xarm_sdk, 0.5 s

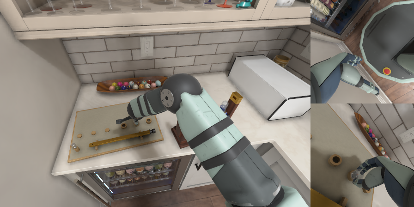R 610 -47 964, -1 0 -100, 100 -10 -1, 22, tips 12 20 104, 20 56 105, 5 55 105, -8 34 50. L 27 189 480, -61 0 -79, -79 0 61, 81, tips 13 10 103, 18 -89 104, 3 -89 105, -11 -90 102. Base. Head -15 45. Camera 132 -21 1563, 68 -19 -71, -26 -96 0
right.set_servo_cartesian([610.1, -46.6, 964.5, -179.7, -0.2, 84.3])
right.set_gripper_position(236)
right.move_thumb(12.2, 20.4, 104.5)
right.move_index(20.5, 56.1, 105.4)
right.move_middle(4.7, 54.6, 104.8)
right.move_ring(-8.3, 33.8, 50.5)
left.set_servo_cartesian([27.1, 189.4, 480.4, 142.6, 0.0, -89.9])
left.set_gripper_position(850)
left.move_thumb(12.6, 10.3, 103.3)
left.move_index(17.7, -89.0, 104.3)
left.move_middle(3.4, -89.5, 105.3)
left.move_ring(-10.6, -90.1, 102.1)
base.move(0.0, 0.0, 0.0)
head.move(-15.3, 45.0)

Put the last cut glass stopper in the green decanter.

right.set_servo_cartesian([609.9, -57.6, 998.6, -179.7, -0.2, 85.8])
right.set_gripper_position(79)
right.move_thumb(13.5, 33.3, 101.6)
right.move_index(19.2, 47.7, 103.3)
right.move_middle(4.6, 49.8, 103.0)
right.move_ring(-8.3, 34.8, 48.0)
left.set_servo_cartesian([27.1, 189.3, 480.4, 142.6, 0.1, -89.9])
base.move(-0.1, 0.0, 0.0)
